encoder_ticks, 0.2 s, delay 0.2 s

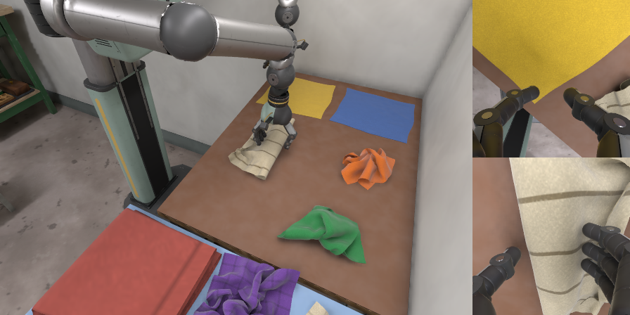R joints 92 5 -111 82 -69 4 -13, 525 8 831, 0 -1 -100, -100 -1 0, 69, tips 0 -44 145, 23 43 147, 0 43 146, -23 42 147. L joints 113 50 -127 121 -67 3 -67, 443 268 899, 0 1 -100, 71 -70 -1, 27, tips 0 23 145, 23 -102 129, 0 -21 147, -23 -103 129. Torso joints 726. Base. Camera 737 -655 1429, -34 63 -70, 89 45 -2
3092,2106,780,2982,1259,2096,1900,69,0,-44,145,23,43,147,0,43,146,-23,42,147,3339,2615,604,3430,1285,2080,1283,27,0,23,145,23,-102,129,0,-21,147,-23,-103,129,726,0,0,2048

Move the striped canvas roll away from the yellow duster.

3092,2105,780,2977,1259,2098,1896,70,0,-44,145,23,43,147,0,43,146,-23,43,147,3339,2615,604,3430,1285,2080,1283,26,0,23,145,23,-102,129,0,-22,147,-23,-103,128,726,0,0,2048
